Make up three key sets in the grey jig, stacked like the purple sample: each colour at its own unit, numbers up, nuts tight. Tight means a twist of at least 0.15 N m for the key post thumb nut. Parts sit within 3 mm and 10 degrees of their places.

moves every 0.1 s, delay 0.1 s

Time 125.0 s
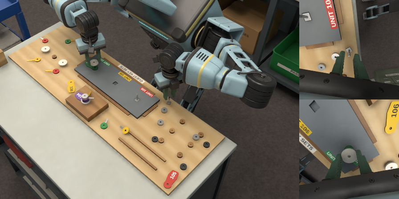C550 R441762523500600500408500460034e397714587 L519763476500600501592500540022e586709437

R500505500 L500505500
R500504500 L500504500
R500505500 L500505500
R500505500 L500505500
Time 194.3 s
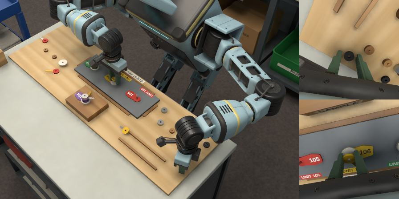C550 R465768501501600498426502567025e410713558 L528772403499600500537500593034e598720439

hold
hold
R499501501501499500500
R499502501
R499504501501499501500
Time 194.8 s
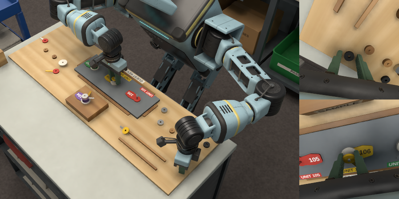C550 R465768502501600498425502567025e410713558 L529772403499600500537500593034e598720439

R499505500
L499500500
hold
hold
R499504501500500500510
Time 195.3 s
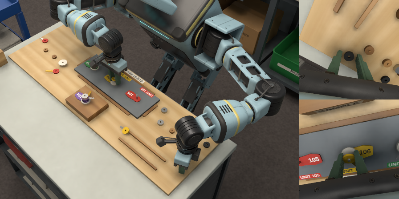C550 R465768501500600498425501566025e410713557 L528772403499600500537500593034e598720439

R499502501500500500509
R499500501
hold
hold
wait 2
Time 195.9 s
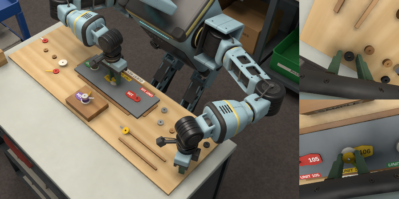C550 R465768502500600498425501566034e410713558 L528772403499600500537500593034e598720439

hold
hold
hold
R501499499501503500500
R501499497501505500500
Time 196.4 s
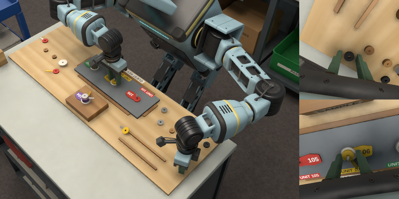C550 R465768502500600498425501566034e410713558 L528772403499600500537500593034e598720439

hold
R500500500500502500500
hold
R500500500500500500500
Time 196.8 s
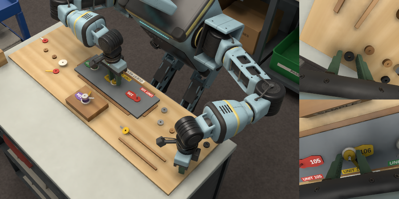C550 R465768501500600499428501570034e411712557 L528772403499600500537500593034e598720439

R500500499500500500485
hold
hold
hold
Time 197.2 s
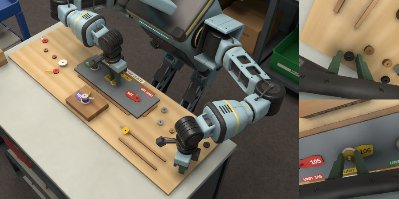C550 R465768501500600499429501570025e411712557 L528772403499600500537500593034e598720439

R500501500500499500500
R500501500500496500500
R500500501500493500490
hold
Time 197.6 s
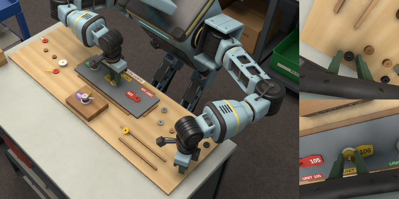C550 R465768501500600499426501567025e411713557 L528772403499600500537500593034e598720439

hold
hold
R500501500500500500523 L500500500500500500481
hold
hold
